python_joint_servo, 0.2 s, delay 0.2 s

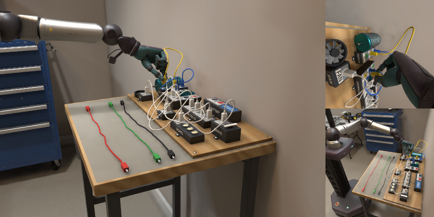R joints -68 90 -84 83 82 27 -52, 689 162 917, 31 -66 -69, 90 43 0, 1, tips 14 35 125, 16 55 126, 6 45 62, -10 43 56, -22 42 51. Torso joints 696. Base. Camera 265 -842 1190, 36 87 -34, 92 -39 -2
arm.servo_j([-1.193, 1.571, -1.459, 1.449, 1.431, 0.477, -0.900])
arm.gripper.move(0.001)
arm.move_thumb(0.014, 0.035, 0.125)
arm.move_index(0.016, 0.055, 0.126)
arm.move_middle(0.006, 0.045, 0.062)
arm.move_ring(-0.010, 0.043, 0.056)
arm.move_little(-0.022, 0.042, 0.051)
torso.move(0.696)
base.move(0.000, 0.000, 0.000)

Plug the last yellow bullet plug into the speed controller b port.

arm.servo_j([-1.182, 1.591, -1.452, 1.433, 1.425, 0.465, -0.876])
arm.gripper.move(0.000)
arm.move_thumb(0.016, 0.049, 0.121)
arm.move_index(0.018, 0.043, 0.122)
arm.move_middle(0.006, 0.045, 0.063)
arm.move_little(-0.021, 0.042, 0.051)
